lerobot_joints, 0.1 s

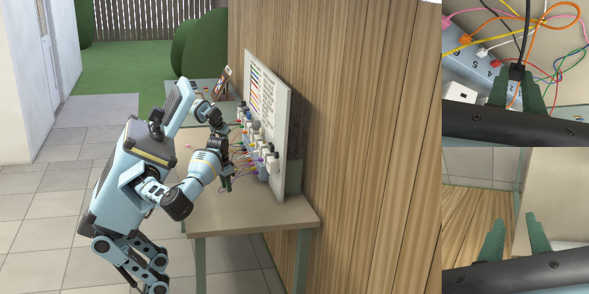R joints 153 70 -89 119 -69 102 -148, 411 -321 252, 20 8 -98, -37 93 0, 30. L joints 152 60 -109 118 -101 96 -82, 506 359 179, 36 35 -87, -69 72 1, 19. Torso joints 377. Base. Camera 156 -1918 1160, 13 90 -41, 99 -14 0
{"right_j1.pos": 152.7, "right_j2.pos": 69.6, "right_j3.pos": -88.5, "right_j4.pos": 119.4, "right_j5.pos": -69.1, "right_j6.pos": 101.6, "right_j7.pos": -148.4, "right_grip.pos": 27, "left_j1.pos": 152.1, "left_j2.pos": 59.6, "left_j3.pos": -109.0, "left_j4.pos": 118.1, "left_j5.pos": -100.7, "left_j6.pos": 96.1, "left_j7.pos": -82.3, "left_grip.pos": 17, "t1.pos": 376.6, "forward.pos": 0.0, "left.pos": 0.0, "turn_left.pos": 0.0}

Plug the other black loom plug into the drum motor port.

{"right_j1.pos": 152.7, "right_j2.pos": 69.5, "right_j3.pos": -88.5, "right_j4.pos": 119.4, "right_j5.pos": -69.2, "right_j6.pos": 101.6, "right_j7.pos": -148.4, "right_grip.pos": 27, "left_j1.pos": 151.1, "left_j2.pos": 62.1, "left_j3.pos": -107.1, "left_j4.pos": 113.4, "left_j5.pos": -101.3, "left_j6.pos": 88.6, "left_j7.pos": -103.0, "left_grip.pos": 0, "t1.pos": 376.6, "forward.pos": 0.0, "left.pos": 0.2, "turn_left.pos": 0.0}
